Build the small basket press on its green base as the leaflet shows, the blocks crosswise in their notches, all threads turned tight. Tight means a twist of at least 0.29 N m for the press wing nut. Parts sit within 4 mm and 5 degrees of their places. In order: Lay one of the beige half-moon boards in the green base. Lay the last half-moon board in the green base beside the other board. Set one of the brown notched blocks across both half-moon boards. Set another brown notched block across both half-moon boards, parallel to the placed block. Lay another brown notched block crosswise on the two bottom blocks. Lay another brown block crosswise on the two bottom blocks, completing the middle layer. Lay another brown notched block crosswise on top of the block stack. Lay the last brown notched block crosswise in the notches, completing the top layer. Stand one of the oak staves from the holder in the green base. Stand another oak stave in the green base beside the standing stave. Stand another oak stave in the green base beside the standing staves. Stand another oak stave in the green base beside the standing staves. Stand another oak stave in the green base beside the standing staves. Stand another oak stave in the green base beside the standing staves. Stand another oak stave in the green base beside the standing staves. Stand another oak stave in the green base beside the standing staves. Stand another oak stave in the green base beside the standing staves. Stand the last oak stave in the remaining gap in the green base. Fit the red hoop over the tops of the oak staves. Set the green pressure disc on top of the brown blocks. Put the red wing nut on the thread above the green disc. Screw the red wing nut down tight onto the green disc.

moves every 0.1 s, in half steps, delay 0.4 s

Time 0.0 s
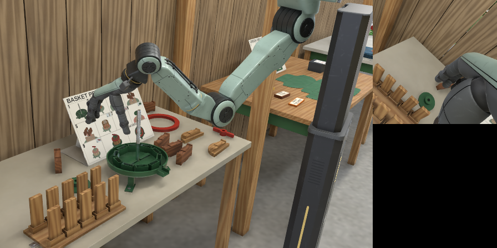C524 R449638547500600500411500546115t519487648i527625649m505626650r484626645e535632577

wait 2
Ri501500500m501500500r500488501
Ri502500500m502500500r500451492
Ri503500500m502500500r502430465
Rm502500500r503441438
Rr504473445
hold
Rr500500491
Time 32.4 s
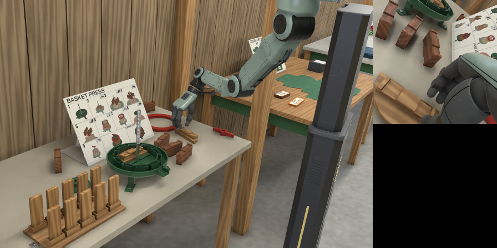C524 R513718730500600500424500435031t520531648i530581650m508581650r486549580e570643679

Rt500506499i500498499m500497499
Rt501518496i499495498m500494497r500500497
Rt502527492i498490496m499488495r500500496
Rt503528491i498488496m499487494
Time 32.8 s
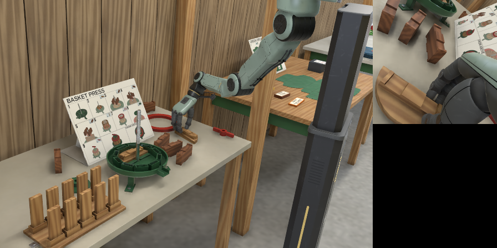C524 R513722730500600500424500435024t520533649i531576650m508575651r486549580e569642680

Rt503528491i498487496m499486494r500500497
R498498499t503527491r500500497
R498486499r500500497
R498470499500502500500r500501497
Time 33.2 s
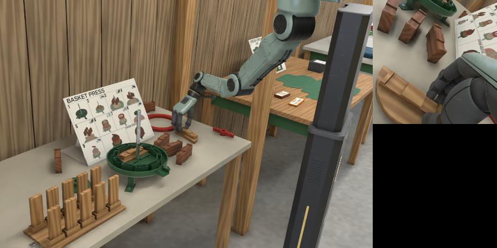C524 R513722730500600500424500435020t520535648i530574650m508574650r486549577e569642680

R500452494r500501497
R497442485500504500500
R493450468500512500500t502527491r500501497
R488464450497518500500
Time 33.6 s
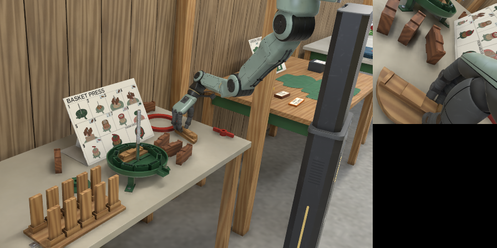C524 R513720730500600500424500435020t520535648i530575650m508574650r487549573e569642679

R489468440497522500500
R489470433498524499500r500501498
R490472426498524499500
R490472420497526500500
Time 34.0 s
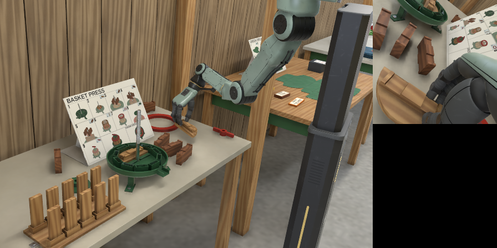C524 R512709725500600501420501441020t520535648i530575650m508574650r486550569e572648672

R489474411497530500500
R491474403497532500500
R491476394497534500500
R488478389497538500500
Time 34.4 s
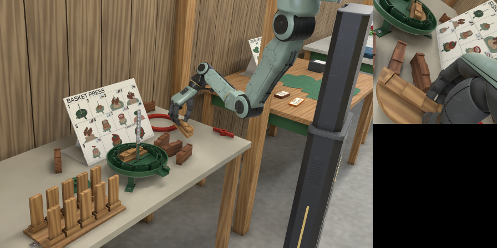C524 R509703709501600500410501456020t520535648i530575650m508574650r486551567e577657657

R483480391497538500500
R480484395497538500500
R476488405497538500500
R473490418499536502500
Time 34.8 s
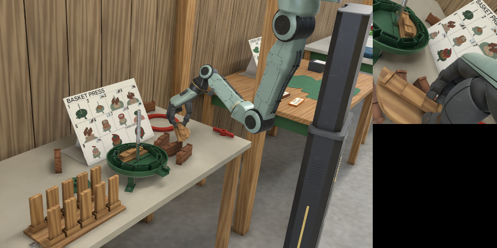C524 R507697687501600499402500481020t520535648i530575650m508574650r486551567e586664637

R472492425499532502500
R468496427497530500500
R464500429496532502500
R459502431497532503500
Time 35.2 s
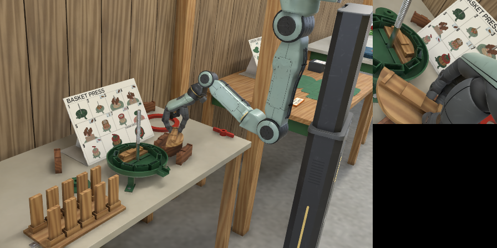C524 R502694665501600498401501511020t520535648i530575650m508574650r486551567e597666622

R454508431499532502500
R448512431499532502500
R447514436499530502500
R455514448499524502500
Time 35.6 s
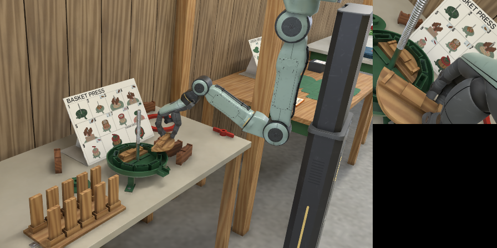C524 R494693649500600498406500535020t520535648i530575650m508574650r486551567e601666620

R468512464497516500500
R483506483
hold
R502498501
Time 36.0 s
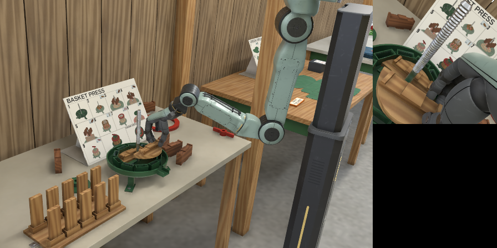C524 R483696634498600498417500556020t520535648i530575650m508574650r486551567e594666621

hold
hold
R499502502
R498506506t501527491
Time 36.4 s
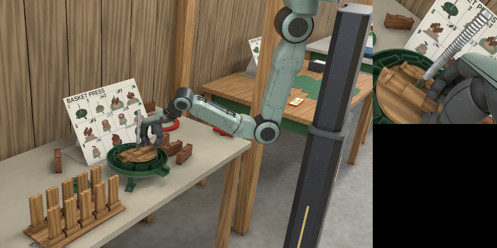C524 R479697631499600497420500560020t520535648i530575650m508574650r486551567e589666620

R496508507500498503500
R498508506
R499512504
R497516503
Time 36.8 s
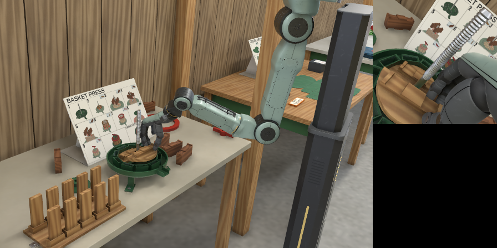C524 R479698632499600497420501560020t520535648i530575650m508574650r486551567e589666620

R499522502
R500524500
R502522501
R502520501500498500500
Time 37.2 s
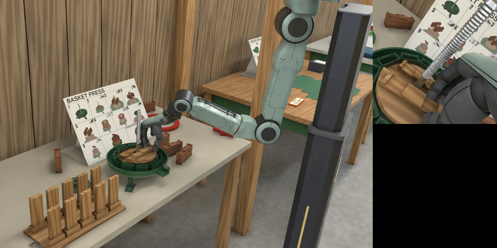C524 R479701633497600497420500559020t519535648i530574650m508574650r486551567e590666620

R500516500
R500510500
R501506498
hold
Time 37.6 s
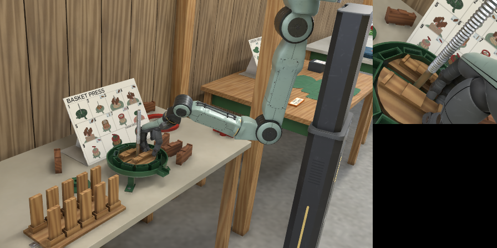C524 R479706633498600497420500559020t519535648i530574650m508574650r486551567e591666620

hold
Rt501524492i499488496m500487495
Rt500511497i500494498m500494498
Rt500499500i499500500m499500500
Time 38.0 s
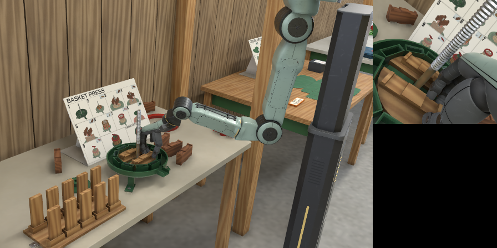C524 R478707633497600497419499559020t519535648i530575650m508574650r486551567e592666620

Ri499501500m499501500
Rm500501500
Rt500499500i500501500
Rt500497500i500501500m500502500
Rt499494500i500504500m500504500
Rt499493500m500504500
Rt499492500i500504499m500504500
Rt499492501
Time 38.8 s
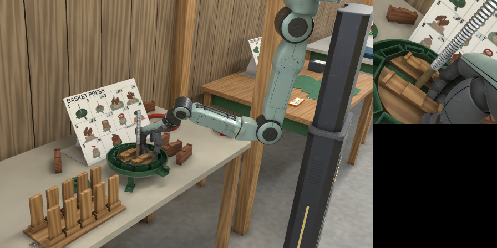C524 R478707633497600497419499559023t520535648i530577650m508576650r486551567e592666620

Rt498491501i501500500
Rt499495501i501500500m501501500r500497513
R503486500t499502501i500497500m501498500r500497511
R503466500t500508499i500495499m500495499r500499505
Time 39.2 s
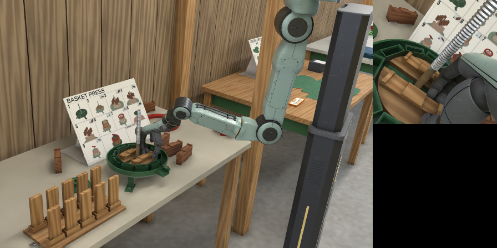C524 R478707633497600497419499559028t520534647i530581650m507580649r486551567e592666620

R502452501t499509498i499495499m500494498r500500497
R500452500t499496501i500502501m500503501r500500503
R498468499
R497488500i501504501
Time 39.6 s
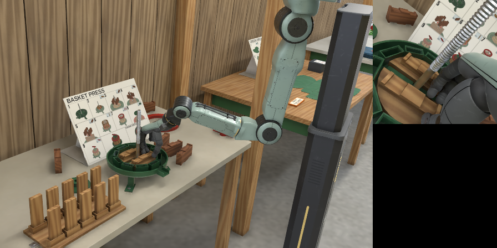C524 R479706633498600497419500559027t520534648i530580649m508580649r487548577e592666620

hold
R500500500
Rm500499500
R504500517t501496500i500503500m500503500
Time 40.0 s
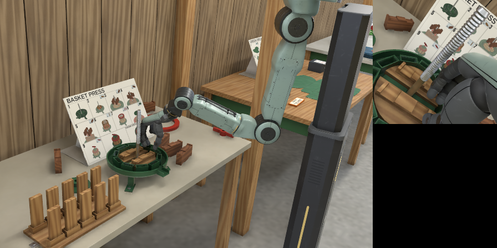C524 R479697633497600497419499559028t519533648i530580650m508581650r487548579e590666620

R510502540501496498500t501494500i500505500m500505500
R515504566501492498500i500505500m500505500
R519504588500490500500t500497500
R523508599500490500500
R523510599503492500500
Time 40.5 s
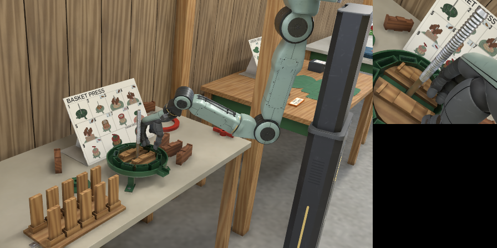C524 R479697634498600497419500559032t519531649i531582650m508582650r486548580e590666621

R523514596504492498500
R521518598503490500500
R519518598503492500500
R519520598503492500500
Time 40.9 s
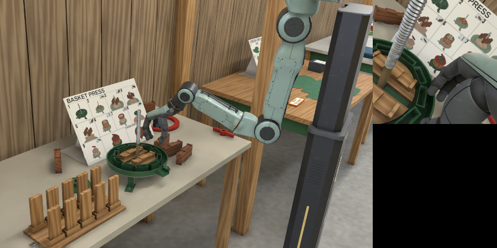C524 R483698652499600497415500553042t520526649i531587650m508586650r486548580e592666622

R516520598503492500500
R517520597501492498500
R513516580503494500500
R508512558503496500500
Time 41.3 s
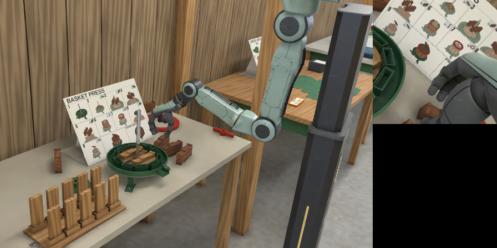C524 R488702674499600498412500547042t520526649i531587650m508587650r486548580e590666625

R505506531
R501500511
hold
hold
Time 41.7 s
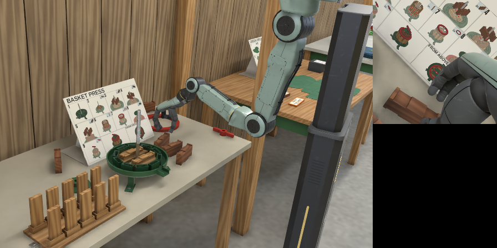C524 R491706694500600499409500541042t520526649i531587650m508587650r486548580e585665632

R500516500501498498500t500502500i500499500m500499500
R499532502t500505500i500495500m500495500
R499538502t500506500i500494500
R500536500i500494500m500495500
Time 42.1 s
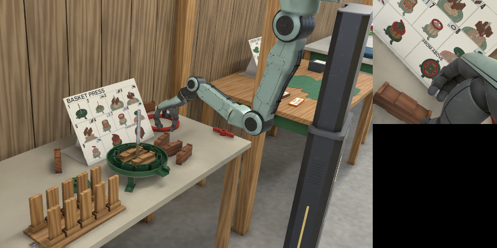C524 R492707699500600500408500540042t520526649i531587650m508587650r486548580e584664634

R501536498502500501500t500504500i500494500m500495500
R501532498t500504500i500494500m500495500
R500520500t500504500i500494500m500495500
Rt500501500i500494500m500495500
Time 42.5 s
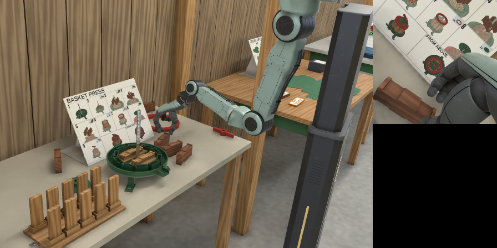C524 R492713699501600500408501539034t520530649i531583650m508583650r486548580e584664634

Rt500499500i500499500m500494500
Rt500506499i499496499m500498499r500500499
Rt501518495i498492497m499495497r500500497
Rt502528491i498487496m499491495r500500496
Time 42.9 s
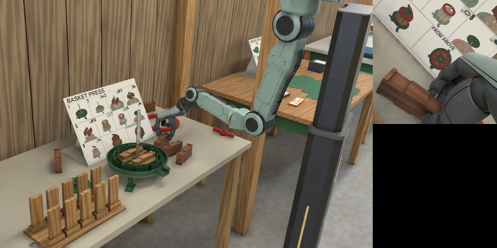C524 R492719699500600501408500539024t520533649i531576651m508576650r486548580e585664633

Rt503529490i498486495m499488495
Ri498485495r500500497
R500498500m500487495r500500497
R500484500r500500497
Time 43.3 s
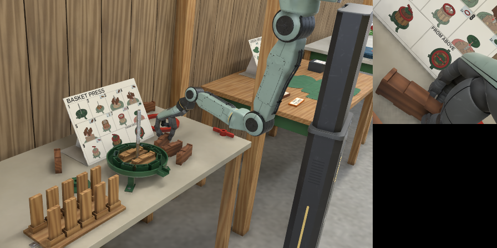C524 R492719699500600501408500539021t520534649i531574650m508575650r486549578e585664633

R500466500r500501497
R498448499499498502500r500501497
R495434493497492500500
R484422478498476499500r500501497
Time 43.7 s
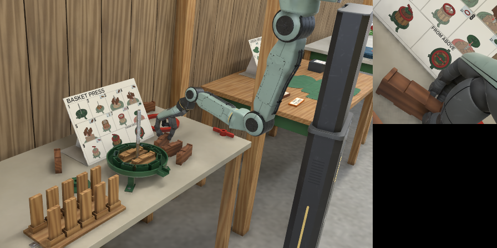C524 R492719699500600501408500539020t520535648i531574650m508575650r487549574e585664633

R472418460498460499500
R467422443497450500500
R468434430497446500500r500501498
R466450420497446500500
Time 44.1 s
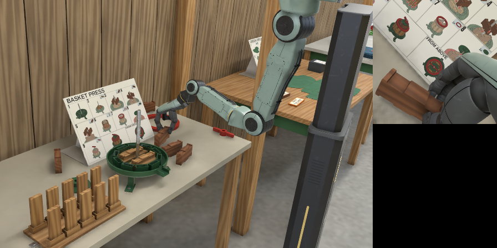C524 R491709698500600500407500537020t520535648i531574650m509575650r486550571e584664634

R460466412496446499500
R452482408496446499500
R447496409496446499500
R447506409496446499500
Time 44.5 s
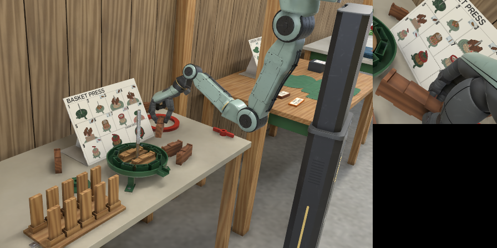C524 R485692686500600500400500503020t520535648i531574650m509575650r486551568e578662638

R448512410497446500500
R454514413497446500500
R461516419497448500500
R471512438497458500500
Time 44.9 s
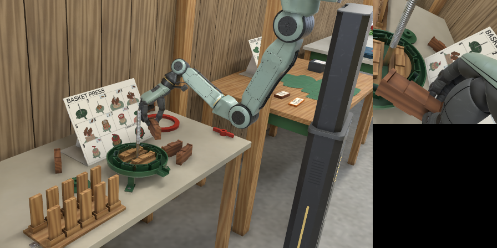C524 R475688667501600499407500463020t520535648i531574650m509575650r486551567e569660640

R481508457497472500500
R493504478497486500500
hold
hold
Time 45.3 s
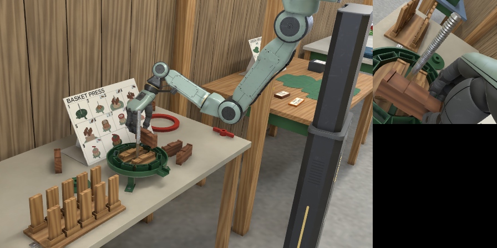C524 R465691648502600499430501429020t520535648i531574650m509575650r486551567e557655640

hold
R498504499
R500508497
R501510496500500503500
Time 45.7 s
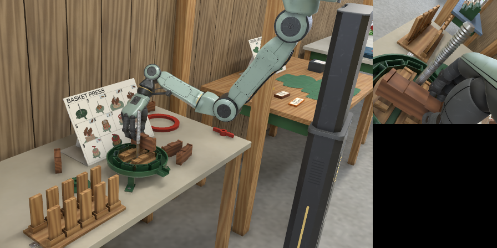C524 R463692642503600498440500420020t520535648i531574650m509575650r486551567e553654639

R503512497
R503514497
R501514498
R498514499
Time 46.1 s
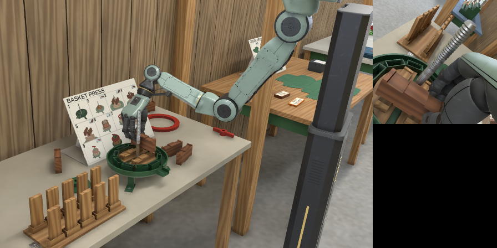C524 R463693642503600498440500420020t520535648i531574650m509575650r486551567e553654639

R500514500
R501510498
R501506498
R500504500
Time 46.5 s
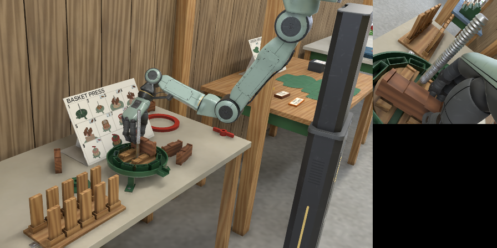C524 R463696642501600498440499420020t520535648i531574650m509575650r486551567e555655638

R500504500
hold
hold
R500500500
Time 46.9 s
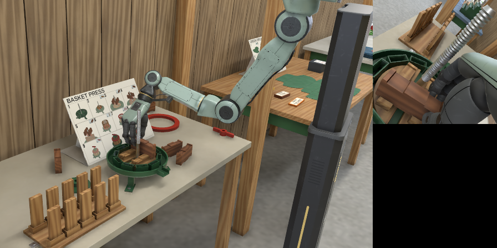C524 R463699641501600498440499420020t520535648i531574650m509574650r486551567e555655638

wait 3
R500500500
hold
Rt504527491m498487494
hold
Rt503520494i498489496m499490496
Rt501506499i500497499m501497499
Rt500499500i500501500m501500500
Rm501501500
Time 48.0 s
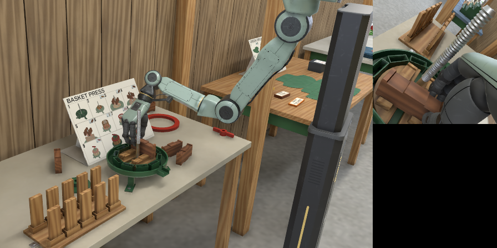C524 R463698641501600498440499420020t520535648i531574650m508574650r486551567e555655638

Ri500501500m500501500
Rt500500499i500501500m500501500
Rt500497500i500503500m500504500
Rt500493500i500508500m500509500r500499504
Rt500491500i500510500m500510500r500499506
Rt500495500r500499508
Rt500499500r500499507
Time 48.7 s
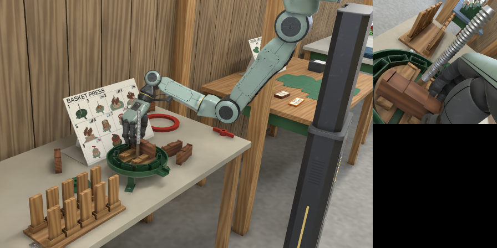C524 R463698641501600498440499420025t520532648i531577651m509577650r486551567e555655638

Rr500499506
Rr500499504
Rm499500500
R500498500
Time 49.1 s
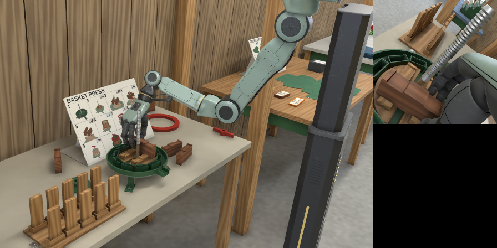C524 R463699641501600498440499420043t520525648i531587651m509587650r487550574e555655638

R500490500
R500480500502500501500
R500466500
R505456504
R521456521500502500500
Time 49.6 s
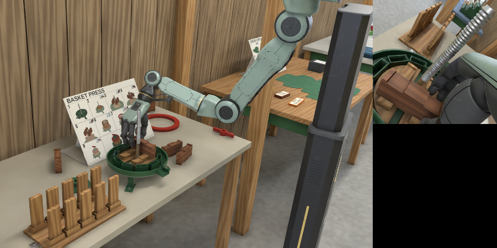C524 R463698641501600498440499420042t520526649i531587651m508587650r487549579e555655638

R540458537497506500500
R563458534497514500500
R581458517497522500500
R580454484499526502500
